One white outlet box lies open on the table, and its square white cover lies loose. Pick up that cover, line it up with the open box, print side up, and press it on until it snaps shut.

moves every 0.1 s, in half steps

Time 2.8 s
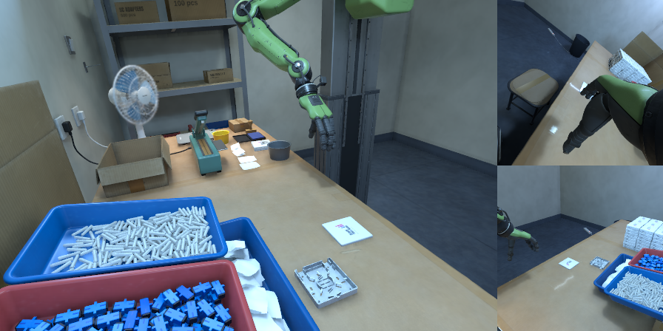C523 R552569445500600500529500404096t515488623i521606624m504606625r487607622e504476511

hold
Rm500498500
Ri498500500m500481499r500489501
Ri496500500m500456485r500458494
Ri495500500m502444462r502436467
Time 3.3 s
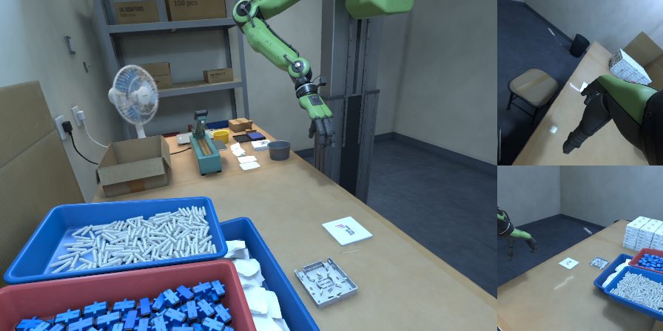C523 R551569445500600500529500404087t515488623i518605624m504574618r487579621e504476511

Rm502457456r503448447
Ri498500500m502481468r502476456
Rr501496478
Rm500499494r500499493
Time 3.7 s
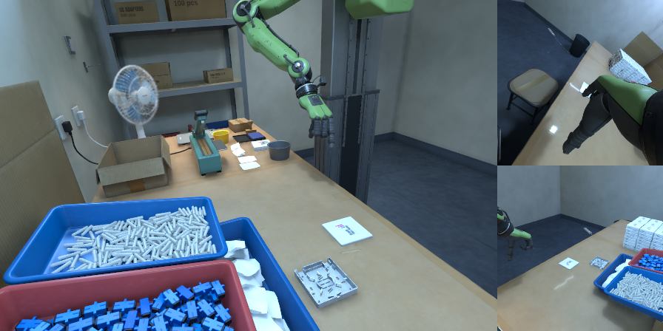C523 R551569445500600500529500404072t515488623i516605624m506544579r490540571e504476511

Rm500500495r500500495
R500496489497500506500
R502488470493498513500
R500476446488498523500
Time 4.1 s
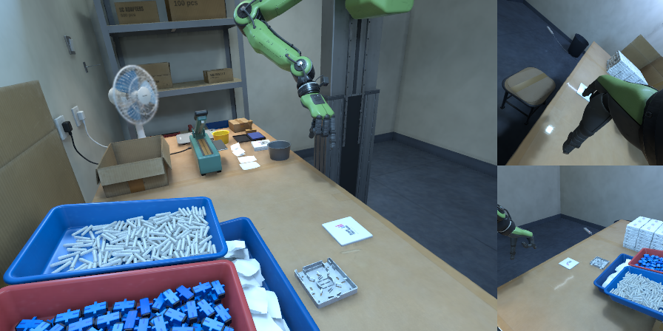C523 R551567441494600497530499405072t515488623i516605624m506544574r490540567e505477511

R501468426484498530500
R501460412483500534500
R501454407483500534500
R501446404484500532500
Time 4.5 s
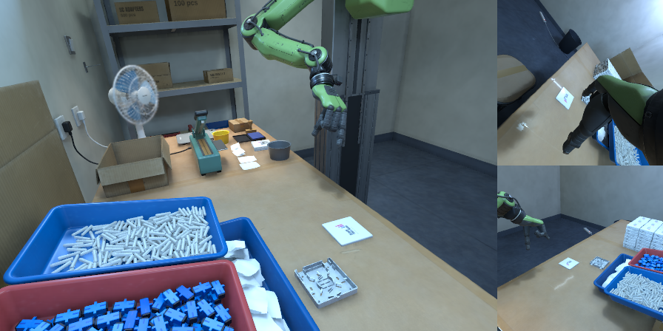C523 R550558423472595485531495405072t515488623i516605624m506544574r490540566e510488508

R499442405487502530500
R499438405488504528500
R499434408493502527500
R498430409494502525500
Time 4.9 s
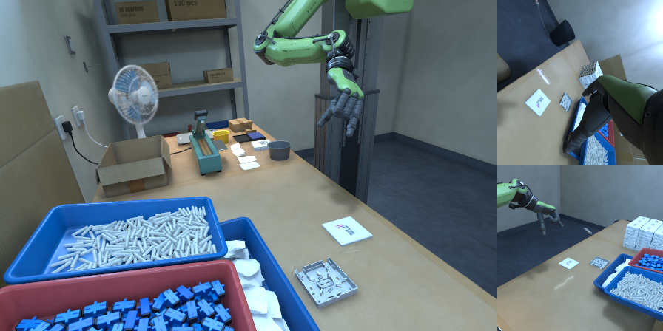C523 R550546404453586480531494405072t515488623i516605624m506544574r490540566e520501499

R495428412496502524500
R495430418498502521500
R495434426500502517500
R498442441501502513500
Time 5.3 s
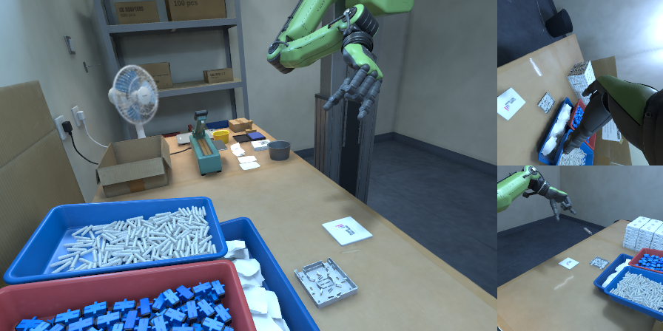C523 R549533390443580480530497405072t515488623i516605624m506544574r490540566e530508483

R496452456501502510500
R496470473501500507500
R497486489
hold
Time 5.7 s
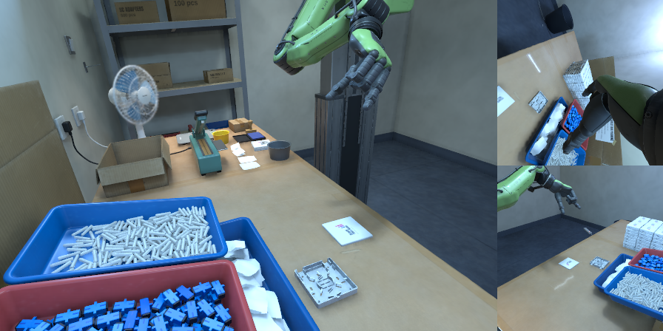C523 R548527383439577481529500404072t515488623i516605624m506544574r490540566e535508476

hold
R500500500
R500504500
R500512500e500512500
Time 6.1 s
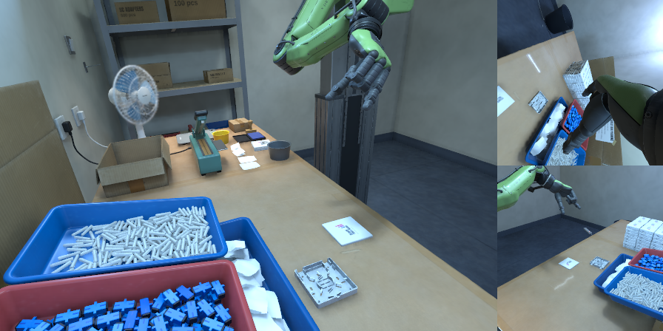C523 R548527383439577481529500404072t515488623i516605624m506544574r490540566e534508476

R500524500e500524500
R500532500e500536497
R501538499e500540500
R501546499e501544501
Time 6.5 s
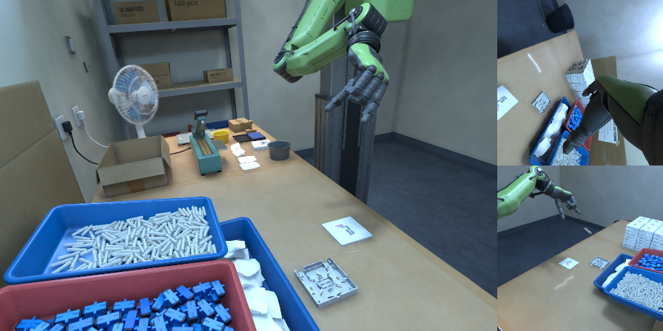C523 R548534383439577481529500404072t515488623i516605624m506544574r490540566e534515476

R500554500e501546504
R501556501e501548504
R501552501e500548503
R503548500e500548500
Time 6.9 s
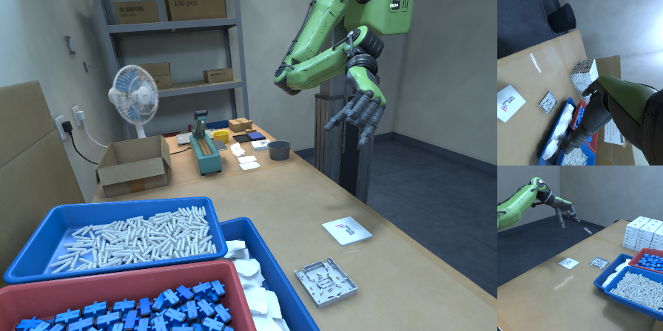C523 R548545383439577481530500405072t515488623i516605624m506544574r490540566e534525477

R501548499e500546500
R501548499e500546500
R500546500e500546500
R501546501e500546500
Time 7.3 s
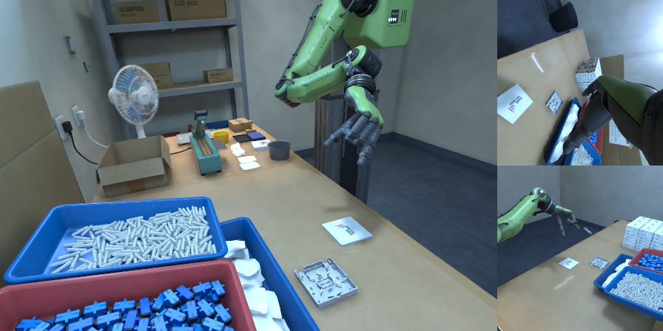C523 R548555383439577481530500404072t515488623i516605624m506544574r490540566e534535476

R501546501e500546500
R501548501e500548500
R501548499e500548500
R501548499e500548500
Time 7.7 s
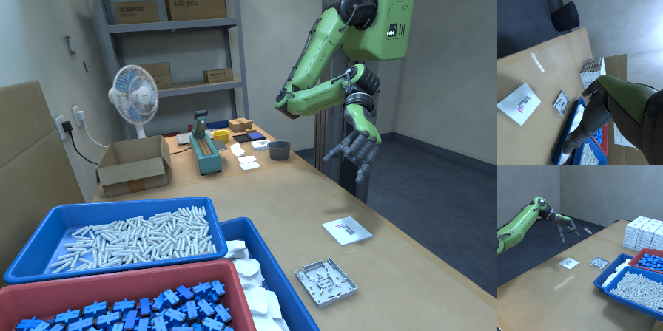C523 R548565383439577481530500404072t515488623i516605624m506544574r490540566e534545476

R501552499e501548501
R501550501e500548503
R501548501e500546500
R501546501e500546500
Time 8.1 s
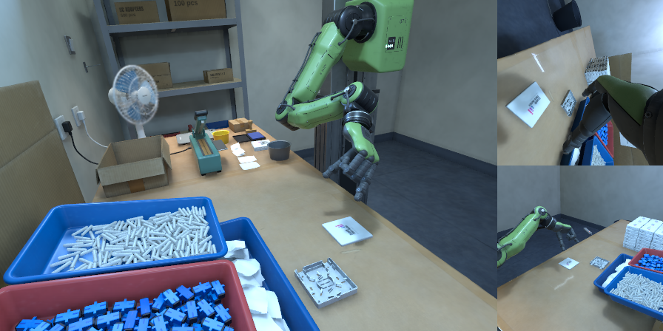C523 R548575383439577481530500404072t515488623i516605624m506544574r490540566e534555477

R500548500e500546500
R500548500e500546500
R500548500e500548500
R501548499e500548500
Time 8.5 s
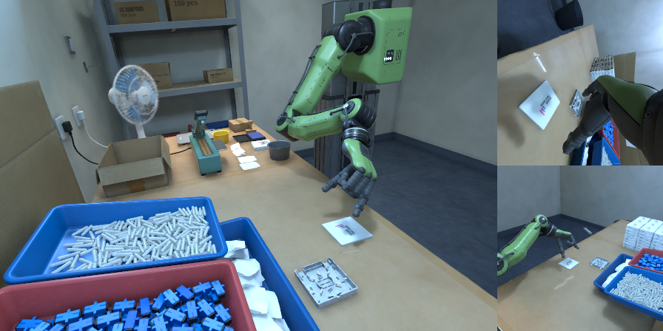C523 R548585383439577481530500404072t515488623i516605624m506544574r490540566e534565477

R503548500e500548500
R503546500e500546500
R501540501e500544497
R500530500e499538496
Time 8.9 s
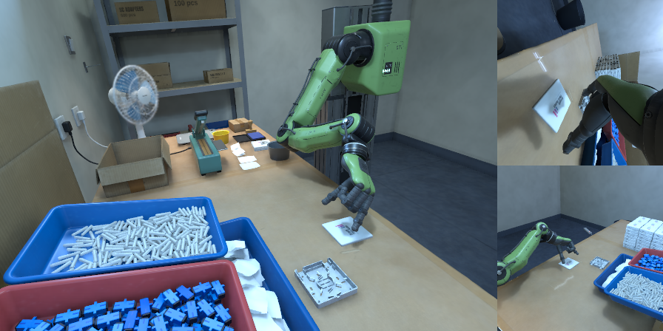C523 R548594383439577481529500404072t515488623i516605624m506544574r490540566e534575476

R500520500e500526497
R500512500e500514500
hold
hold
R500500500
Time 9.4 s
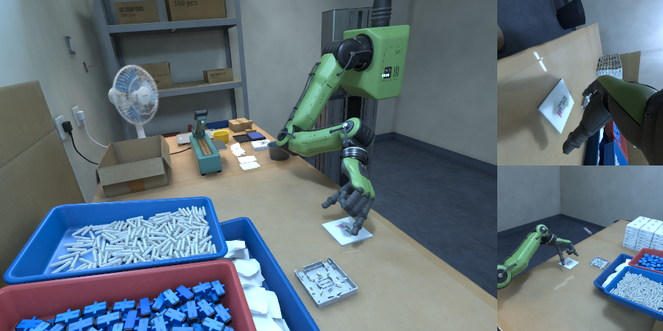C523 R548596383439577481529500404072t515488623i516605624m506544574r490540566e534578476

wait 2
R520508500501500493500
R537516500503500489500
R533514499
R514506500
